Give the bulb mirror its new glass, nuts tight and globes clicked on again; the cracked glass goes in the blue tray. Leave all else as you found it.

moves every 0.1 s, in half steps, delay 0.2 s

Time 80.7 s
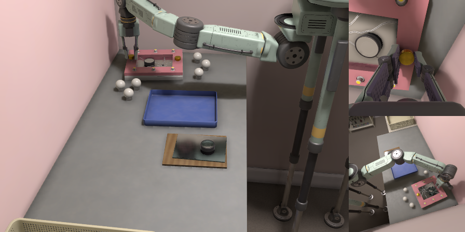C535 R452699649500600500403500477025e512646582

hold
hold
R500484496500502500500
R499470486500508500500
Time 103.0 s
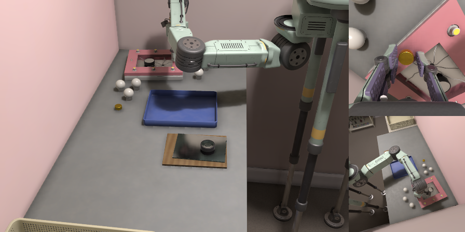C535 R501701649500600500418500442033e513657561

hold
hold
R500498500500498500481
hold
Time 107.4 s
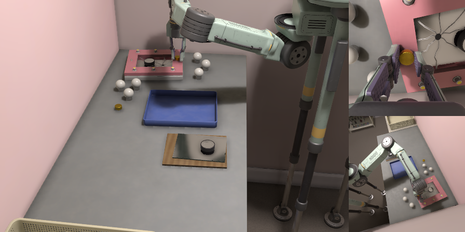C535 R502701650500600500402500520025e519630561

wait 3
R500496500500500500510
R500496500500500500508
hold
hold
R500502500500524498500
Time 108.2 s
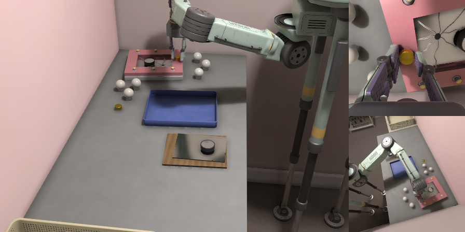C535 R502700650500600500402499520033e519630561

R500502500500568500500e494518498
R500500500500598500500
R500500500500608500500e492526497
R500502500500610500500
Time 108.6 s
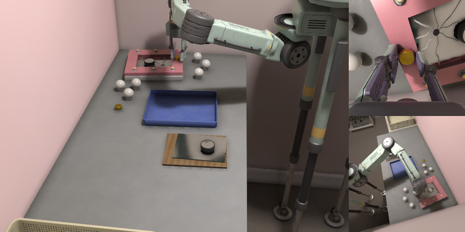C535 R502700650500600500414500550033e518634560

R500500500500610500500e492526499
R500500500500612500500
R500500500500612502500e494522500
R500502500500610502500
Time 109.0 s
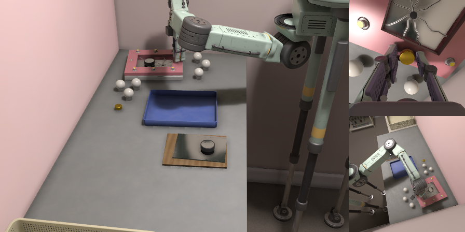C535 R502700650500600500468500595033e516638560

R500500500500608500500e496518500
R500500502500610500500
R500500500500610500500
R500502500500608500500e496520502
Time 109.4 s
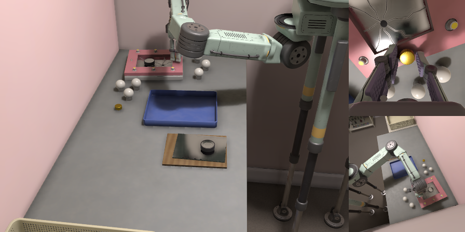C535 R502700650500600500548500588033e515643560

R500500500500608502500
R500500500500610502500e498512502
R500500500500612500500
R500500500500610500500e498512502
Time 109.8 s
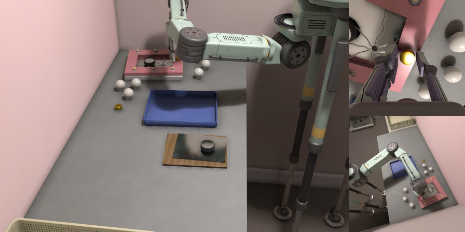C535 R502700650500600500599500515033e514649560

R500502500500608502500
R500502500500610502500
R500500500500612500500e498512504
R500500500500612500500
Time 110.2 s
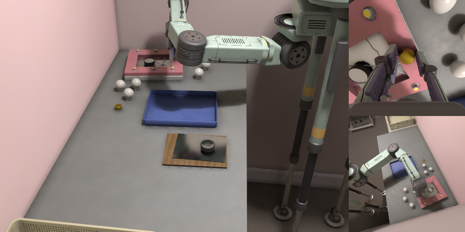C535 R501701650500600500584500446033e514651560

R500500500500608502500e498512504
R500500500500608502500
R502500500500610500500e500506500
R500502500500612500500
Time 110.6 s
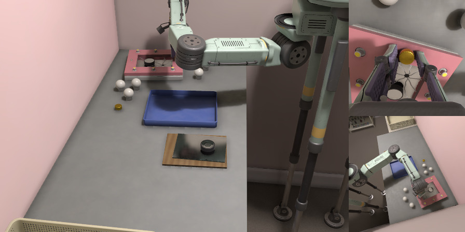C535 R501700649500600500508500400033e513655561

R500500500500610502500
R500500502500610500500e498510504
R500500500500610500500
R500500500500586500500
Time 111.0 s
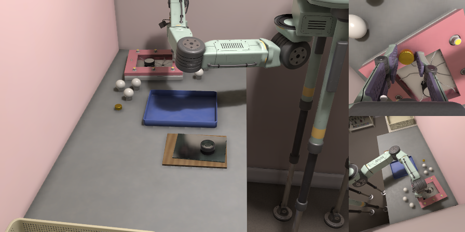C535 R502701650500600501432500427033e513658561

R500502500500542500500
hold
hold
R500500500500500502481
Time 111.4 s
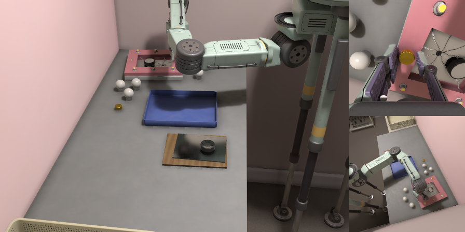C535 R502701650500600501405501468033e513659562

Re502492498
R500500500500500500500
hold
hold
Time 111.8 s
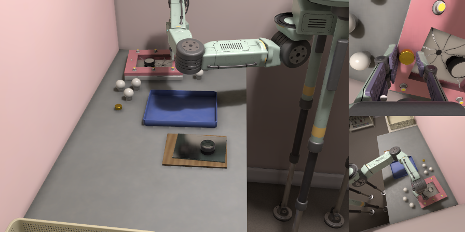C535 R502701650499600500405500468033e513658562

hold
hold
hold
hold
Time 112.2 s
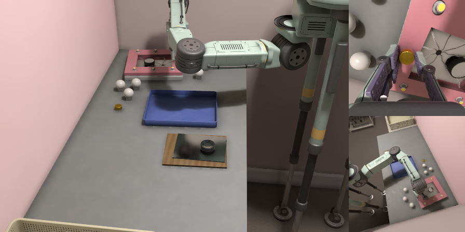C535 R502701650500600501405500468026e513658562

hold
hold
hold
R500500500500476500500
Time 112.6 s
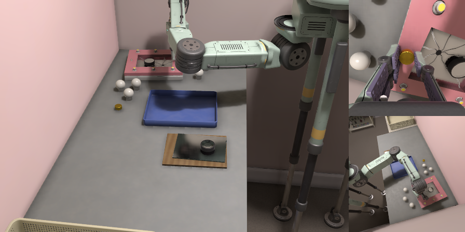C535 R502701650500600501405500468026e513658562

R500500500500432500500
R500500500500400500500e500490500
R500500500500392500500
R500498500500392500500e502484494
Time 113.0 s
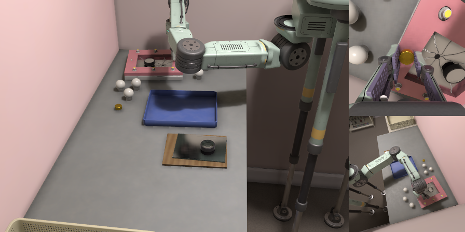C535 R502701650500600500421500438025e513657562

R500498500500392498500
R500498500500392500500e502486496
R500498500500392500500
R500498500500390500500e500488500
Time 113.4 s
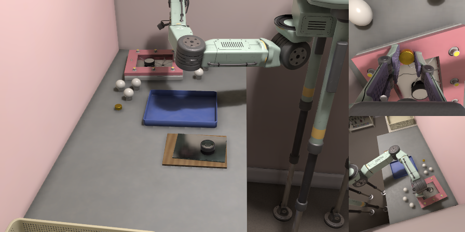C535 R501701650500600500491500400025e513654561

R500498500500390500500
R500498500502392500500e502486496
R500498500500390500500
R500496502500392500500e502482500
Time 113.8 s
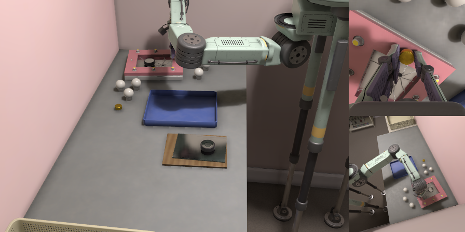C535 R502701649500600500567500426025e513652561

R500496502500392500500e504476496
R498496500500390500500
R498496500500390500500e504480496
R498496500500392500500
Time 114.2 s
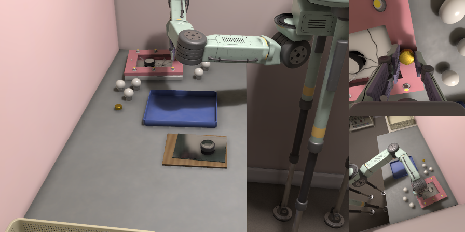C535 R502701649500600500599500488025e514649561

R498496500500390500500e504480498
R498496500502392500500
R498496500502392500500e504480500
R498496500500390500500e506472498
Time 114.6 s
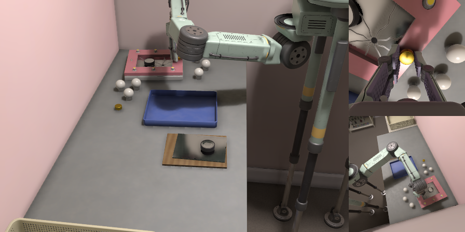C535 R502701650500600500570500572025e515645560

R498494500500390500500
R498494500502388500500e508472497
R498494500502390500500
R498494500500388500500e508472499
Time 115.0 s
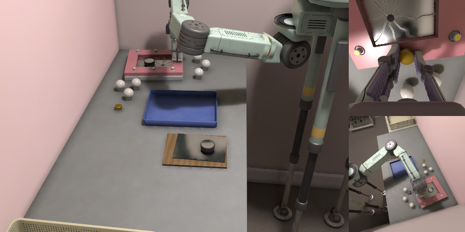C535 R502700650500600500505500600025e516641560

R498494500500390500500
R498494498500390500500e510468501
R498498498500390500500
R500500500500416500500
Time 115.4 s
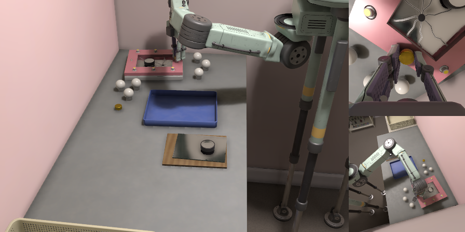C535 R502700650500600500423500564025e518633561

R500500500500460500500
hold
hold
R500484496e506486498
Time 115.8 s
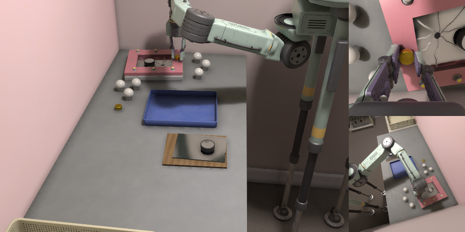C535 R502700650500600500402500520025e518631561

R503470490500504500500
R511470467500514500500e511496467
R521482441500524500500e509526441
R526494422500532500500
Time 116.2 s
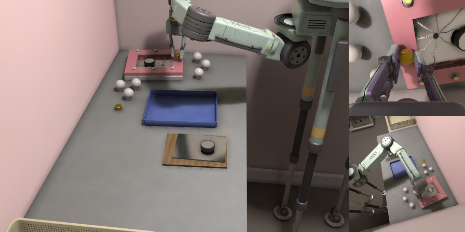C535 R502696649500600501402500521025e520629560

R529502410500540500500
R530510406498542500500
R530518408498542498500
R529528410498542498500
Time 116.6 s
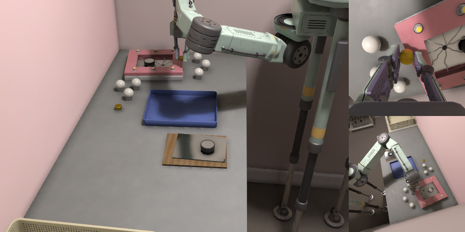C535 R507694633499600501410499543025e524633543

R527536418498540500500e544534425
R521546436498536500500e537530443
R516550457498528498500e523530464
R508544481498514498500e510522481
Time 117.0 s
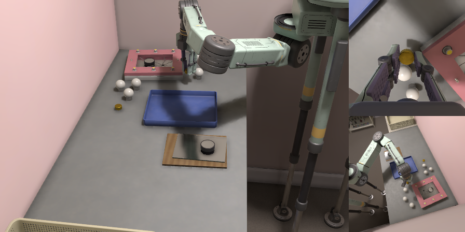C535 R514701612499600501430499571025e535642523

R502534494500506500500
R500520500
R500512500500500500515
hold
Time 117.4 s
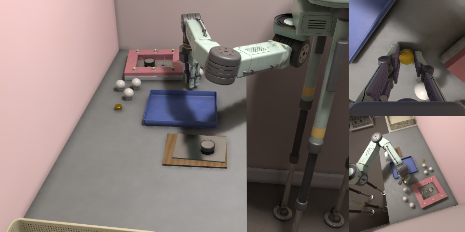C535 R515710608500600500437500578025e536646520

hold
hold
hold
hold
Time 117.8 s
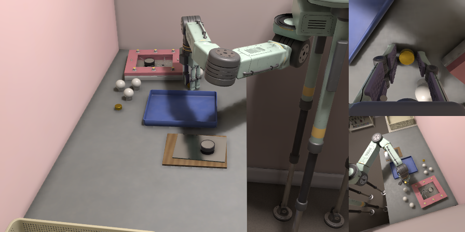C535 R515711608500600500437500578040e536647520

hold
hold
R500502500
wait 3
R500482500
R498462502
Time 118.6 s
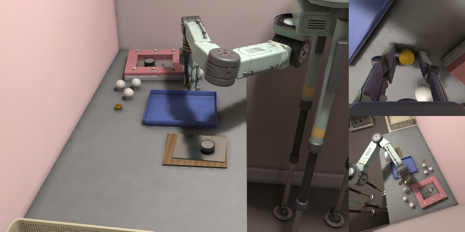C535 R515711608500600500437500578040e536647520

R489444515500506500500
R479436532500512500524
R465442555500518500500
R454456575500522500500e450478574
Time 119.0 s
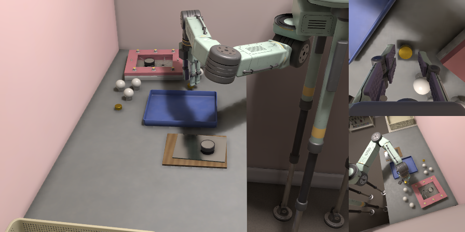C535 R513702611500600501440500580040e534643524

R447468586500526500500e447480588
R447480588500526502500
R445486588500526502500
R445492588500526502500
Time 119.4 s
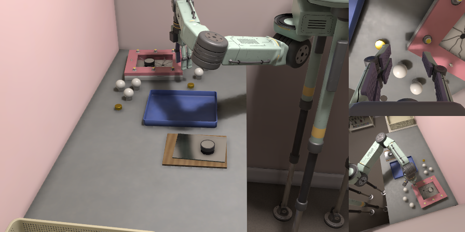C535 R504693627501600500454500589064e523639541

R445498590500526502500
R445502588500524502500e472504594
R443504588502524502500e478506595
R445508586502524502500e484508593
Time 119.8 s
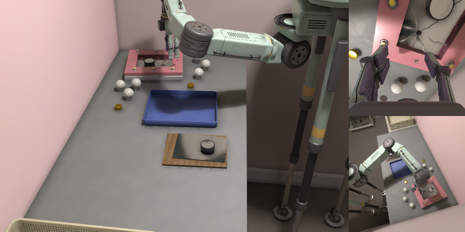C535 R492691646501600499472501596064e515640563

R449514580502526502500
R456516571502526502500
R466520551500520502500
R477518532500514502500
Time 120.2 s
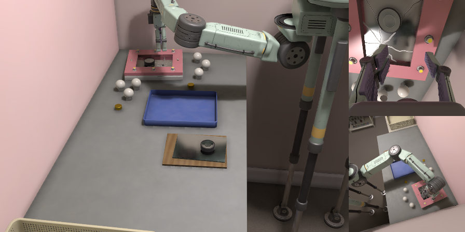C535 R480693664501600500491500600064e512643583

R489512515502508502500
hold
hold
hold
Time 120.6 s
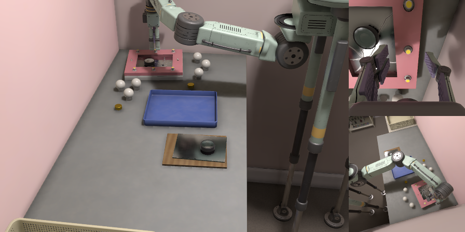C535 R477696670501600500500500600064e512645588

R498516500
R498530500500500502500
R498536500
R500534500
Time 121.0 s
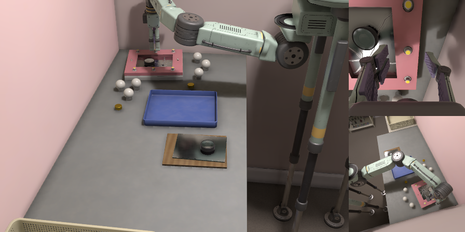C535 R477697670500600500500500600064e512646588

R502526500e498506500
R500516500
R500508500
hold
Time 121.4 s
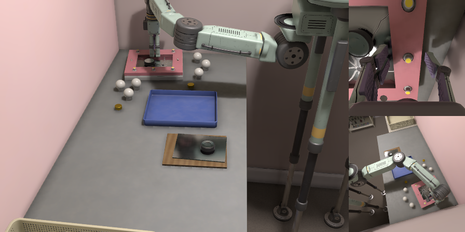C535 R476705670500600500500500600064e512649587

hold
R500498500500500500478
hold
hold
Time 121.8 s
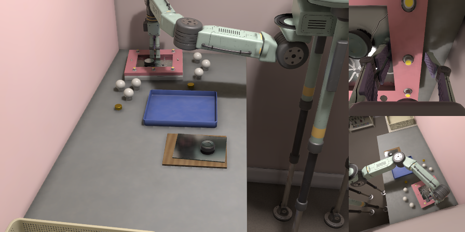C535 R477705670500600500500500600064e512649587

hold
hold
hold
hold
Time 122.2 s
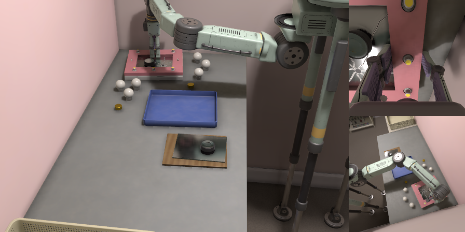C535 R476705670500600500500500600050e512649587

R500500500500500500490
hold
hold
hold
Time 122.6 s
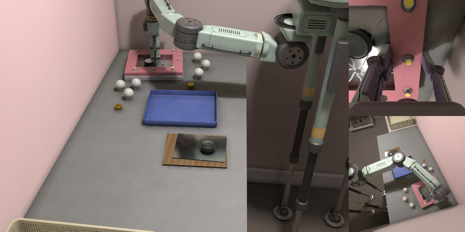C535 R476705670500600500500500600050e512649587

hold
R500494500
R500486500
R500476500
R500472500
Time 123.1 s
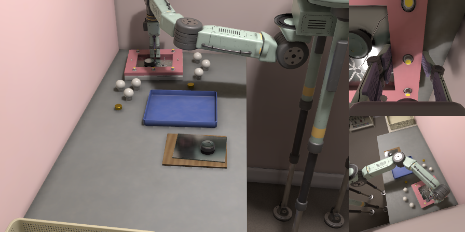C535 R476704670500600501500499600050e512649587

R500468500
R500466500
R500476500498500500500
hold
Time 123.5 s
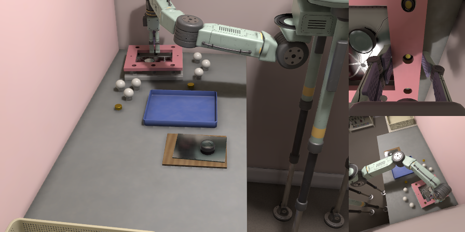C535 R476698670500600501500499600050e512646587

hold
hold
R499490486
R495480467498502500500
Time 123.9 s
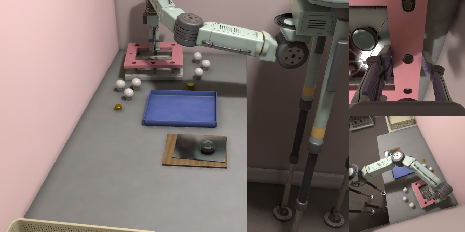C535 R476697670500600500500500600050e512646588

R491478443e502484454
R488482425498502500500e505484432
R485484409e506492422
R482486398498502498500e511494417
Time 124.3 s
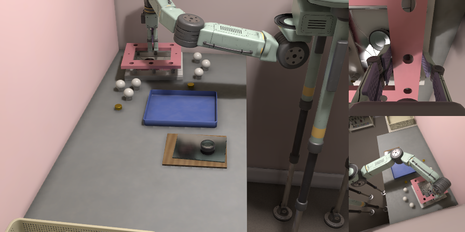C535 R475693659499600500501500600050e512643578

R482490398498504498500e515496419
R482490398e518496421
R484490396498502500500e522496422
R482492394e524500426
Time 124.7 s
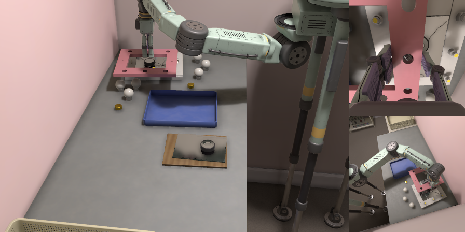C535 R471691640500600501503499600050e514643563

R482494396498502500500e526500432
R482494398e527500438
R482496396496502500500e531500438
R482498396e531502444
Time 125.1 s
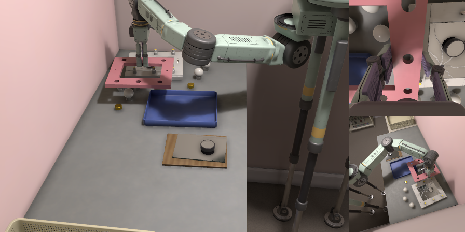C535 R467689614499600501505499600050e521643543

R482498396498502500500e533504444
R482500396498504500500e532502450
R482502396e532504454
R482504396498502500500e532508456
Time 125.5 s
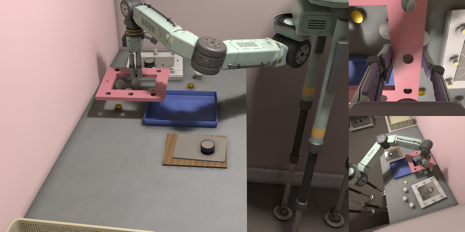C535 R463689591500600500508500600050e528644530

R484504398e531506460
R484506398498502500500e529504466
R482510398e524506472
R480514396498502500500e524508474
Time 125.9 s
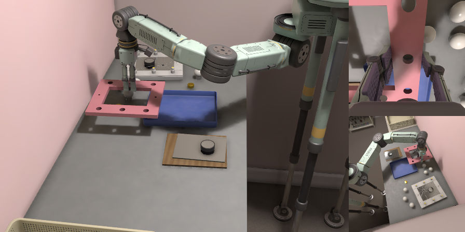C535 R459691569500600501509499600050e535646522

R482518398e524508476
R484522398496502502500
R484530400496502502500
R485540411498502500500
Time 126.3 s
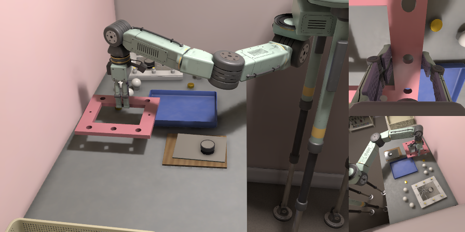C535 R455695546500600501511500599050e540648516

R488552431498502500500e507526491
R492558453e505524492
R496548478e504522494
R499536492e504514496
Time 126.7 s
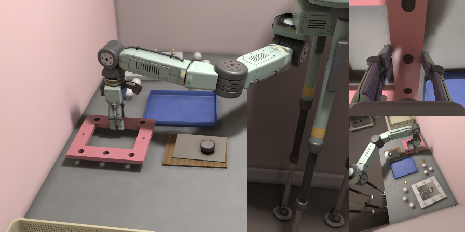C535 R453706531500600501513500599050e541654514

R500520500
R500510502500500500514
R500504502
hold
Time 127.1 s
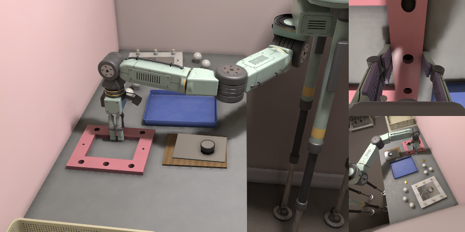C535 R453712530500600501513500599050e542657513

hold
hold
hold
hold
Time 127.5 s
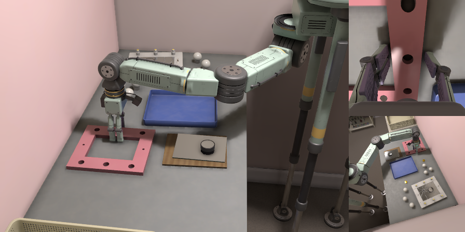C535 R453712530500600500513500599064e541657513

hold
R500480500
R501460508
R507454539
R512462571500498500495e493478507
R514470595e491478511
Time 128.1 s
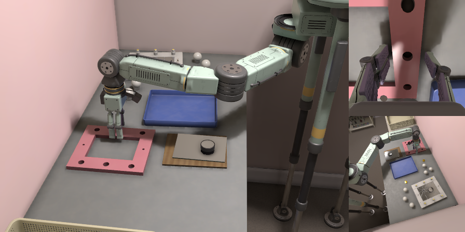C535 R453707531500600500513500599064e541655514

R516476606500496500500e485484517
R517480612e478490522
R515482610500498498500e476486528
R515484608500496498500
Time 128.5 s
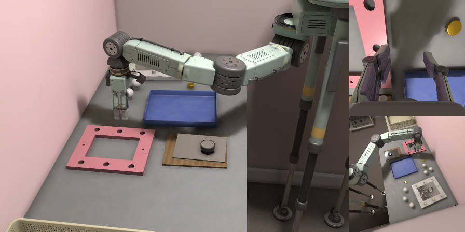C535 R456700552499600500510500599059e538650517

R517486608
R517488612502498500500
R517490612502496500500e466490543
R515490612e466484549
